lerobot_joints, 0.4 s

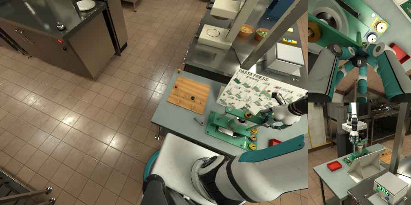R joints 33 17 115 -1 47 77, 457 -256 257, 0 -1 -100, -33 -94 1, 23, tips 0 -19 146, 14 -12 145, 16 10 146, -5 20 145, -21 1 145. Torso joints 722. Base. Camera 2 212 890, 43 19 -88, 41 -91 0
{"j1.pos": 32.7, "j2.pos": 17.5, "j3.pos": 115.0, "j4.pos": -0.7, "j5.pos": 46.7, "j6.pos": 77.0, "grip.pos": 15, "thumb_x.pos": 0.0, "thumb_y.pos": -19.0, "thumb_z.pos": 145.7, "index_x.pos": 14.5, "index_y.pos": -11.6, "index_z.pos": 145.0, "middle_x.pos": 15.6, "middle_y.pos": 10.5, "middle_z.pos": 145.7, "ring_x.pos": -5.5, "ring_y.pos": 19.9, "ring_z.pos": 145.5, "little_x.pos": -21.4, "little_y.pos": 1.2, "little_z.pos": 145.5, "t1.pos": 722.2, "forward.pos": 0.0, "left.pos": 0.0, "turn_left.pos": 0.0}

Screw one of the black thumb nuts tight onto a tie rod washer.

{"j1.pos": 32.7, "j2.pos": 17.3, "j3.pos": 115.2, "j4.pos": -0.8, "j5.pos": 46.7, "j6.pos": 77.9, "grip.pos": 16, "thumb_x.pos": 0.0, "thumb_y.pos": -20.0, "thumb_z.pos": 145.7, "index_x.pos": 15.9, "index_y.pos": -12.2, "index_z.pos": 145.2, "middle_x.pos": 15.8, "middle_y.pos": 11.4, "middle_z.pos": 145.7, "ring_x.pos": -6.6, "ring_y.pos": 21.4, "ring_z.pos": 145.7, "little_x.pos": -21.9, "little_y.pos": 0.8, "little_z.pos": 146.0, "t1.pos": 722.2, "forward.pos": -0.1, "left.pos": -0.1, "turn_left.pos": 0.0}
